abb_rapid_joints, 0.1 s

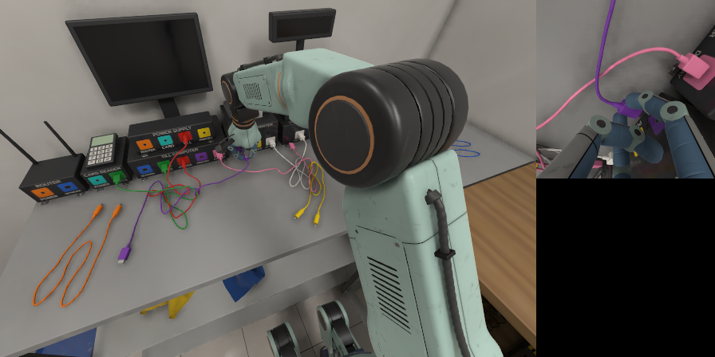R joints -8 19 79 -6 56 11, 601 68 43, 21 -2 -98, 98 -2 21, 21, tips 0 28 102, 14 1 146, -14 0 145. Torso joints 48. Base. Head -21 47. Camera 90 182 490, 64 -24 -73, -35 -94 0
MoveAbsJ [-8.2,19.3,78.7,-5.6,56.3,11.4], vmax, fine, tool0;
g_MoveTo 21.5;
Set_thumb [0.0,28.4,102.2];
Set_index [13.9,0.5,145.8];
Set_middle [-13.9,0.1,145.3];
Set_torso [48.3];
Set_base [0.0,0.0,0.0];
Set_head [-20.6,47.0];

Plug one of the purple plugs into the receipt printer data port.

MoveAbsJ [-10.4,16.9,81.9,-8.6,56.9,23.7], vmax, fine, tool0;
g_MoveTo 6.4;
Set_thumb [0.0,28.3,102.3];
Set_index [-10.8,-2.5,132.7];
Set_middle [10.0,-1.1,133.1];
